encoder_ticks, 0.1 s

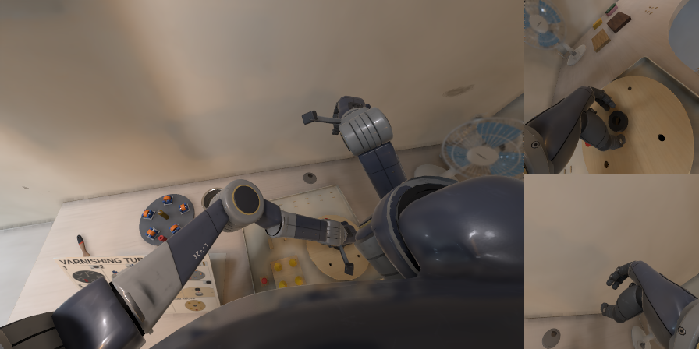R joints 74 47 -65 135 7 -100 44, 433 -367 422, 35 -24 -91, 74 -52 42, 36, tips 15 21 124, 23 72 125, 7 72 125, -10 40 66, -22 39 59. L joints -57 66 -117 43 71 -20 29, 148 -358 63, 0 0 -100, 5 100 0, 57, tips 15 -10 124, 23 -81 125, 6 -83 125, -10 -40 66, -21 -39 59. Torso joints 688. Base. Head -17 57. Camera 99 -24 786, 52 -16 -84, -30 -95 0
2888,2580,1312,3579,2127,907,2554,36,15,21,124,23,72,125,7,72,125,-10,40,66,-22,39,59,1405,2801,719,2535,2861,1825,2373,57,15,-10,124,23,-81,125,6,-83,125,-10,-40,66,-21,-39,59,688,0,0,2048,1849,2697

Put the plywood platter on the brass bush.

2888,2580,1311,3579,2127,907,2554,36,15,21,124,23,72,125,7,72,125,-10,40,65,-21,39,59,1392,2783,724,2506,2865,1835,2359,49,15,-14,124,23,-76,125,6,-78,125,-10,-40,66,-21,-39,59,688,0,0,2048,1850,2697
